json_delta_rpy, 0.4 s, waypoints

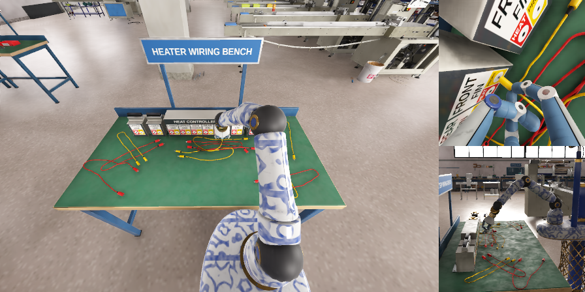R 694 132 46, 48 -2 -88, -88 -1 -48, 14, tips 0 28 99, 7 4 143, -8 4 143. Base. Head 0 49. Camera 17 151 711, 66 0 -75, 0 -100 0

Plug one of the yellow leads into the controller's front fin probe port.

{"arm": {"position": {"x": 15.3, "y": -0.2, "z": 3.8}, "rotation": {"roll": 0.0, "pitch": -0.3, "yaw": 0.0}, "grip": 0.01, "thumb": {"thumb_x": 0.0, "thumb_y": -1.1, "thumb_z": -0.9}, "index": {"index_x": -10.8, "index_y": -5.3, "index_z": -7.4}, "middle": {"middle_x": 11.0, "middle_y": -6.1, "middle_z": -6.5}}, "base": {"forward": 0.1, "left": 0.0, "turn_left": 0.0}}
